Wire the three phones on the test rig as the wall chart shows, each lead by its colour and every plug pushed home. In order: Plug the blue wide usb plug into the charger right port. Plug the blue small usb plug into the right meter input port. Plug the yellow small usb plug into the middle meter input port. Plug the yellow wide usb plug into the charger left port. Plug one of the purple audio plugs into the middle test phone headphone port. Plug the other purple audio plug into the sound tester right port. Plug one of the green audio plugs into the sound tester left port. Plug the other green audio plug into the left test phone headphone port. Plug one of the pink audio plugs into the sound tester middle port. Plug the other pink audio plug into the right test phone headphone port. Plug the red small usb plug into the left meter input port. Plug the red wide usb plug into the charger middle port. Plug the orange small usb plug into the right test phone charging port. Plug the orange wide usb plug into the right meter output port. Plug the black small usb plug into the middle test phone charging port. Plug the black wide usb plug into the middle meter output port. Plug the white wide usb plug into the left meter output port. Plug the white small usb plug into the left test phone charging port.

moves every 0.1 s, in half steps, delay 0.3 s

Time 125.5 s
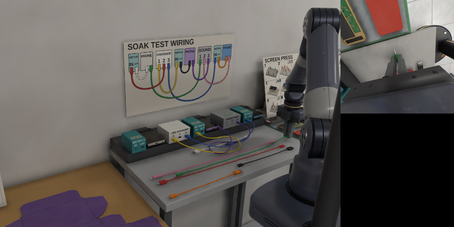C520 R625637562500600499559500419008e614517506

R458472507500426500500
R458486507500426500500
R454492505500428500500
R444496498500426500500
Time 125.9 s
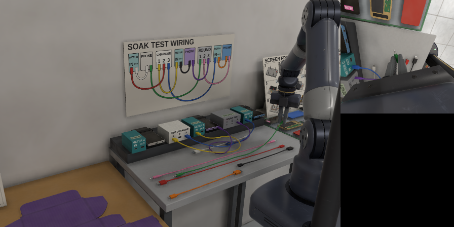C520 R617623564501600500589499454008e609512499

R433498492499428502500
R417500482499438502500
R404504471500446500500
R397506460502462501500
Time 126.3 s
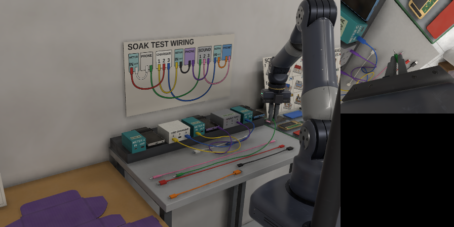C520 R606621565501600500600499509008e605511498

R404508460499478502500
R414512473499488502500
R429518490500492500500
R447524511
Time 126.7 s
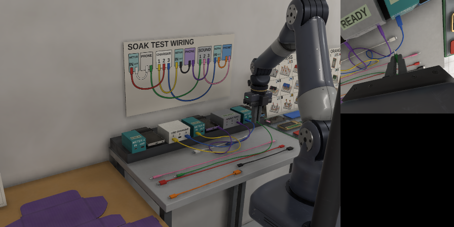C520 R586622559501600500588499547008e597510495

R464526526499498502500
R478520528
R487514521
R494508511
